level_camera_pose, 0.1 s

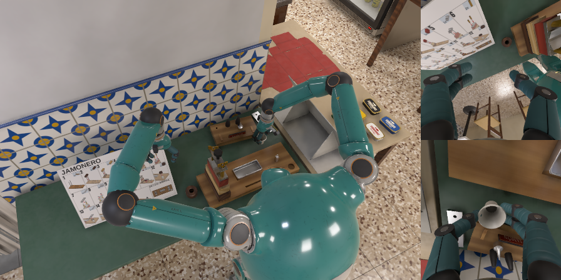R 242 1262 895, -1 100 1, -75 0 -66, 33, tips 0 -25 145, 12 24 146, -12 26 147. L -187 994 612, 0 100 0, 100 0 -9, 66, tips 0 42 145, 12 -41 147, -12 -42 147. Base. Camera 1336, -1 82 57, 100 1 0
R561815474499600501425500434033t500500500i500500500m500500500 L453749403500600500600500491066t500500500i500500500m500500500 B500500500

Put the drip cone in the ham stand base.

R568807472499600500432499427018t500508498i500495499m500492498
